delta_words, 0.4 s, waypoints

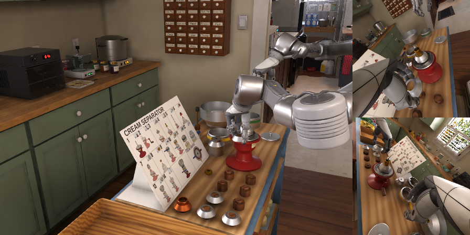R 386 412 1413, 0 100 0, -97 0 -26, 30, tips 15 28 134, 26 74 135, 7 74 136, -11 43 71. L 219 482 1057, 8 100 -5, 25 -7 -97, 52, tips 13 -17 134, 26 -86 136, 7 -85 135, -11 -47 60. Base. Camera 679, -1 35 93, 100 2 0

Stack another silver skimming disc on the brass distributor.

R away 1 tipaway 0 open 1t500500500i500500500m500501499r500500499 L right 27 up 65 away 149 tipnear 3 tipright 4 close 15t502478496i498512498m500510498r500500500 B500500500
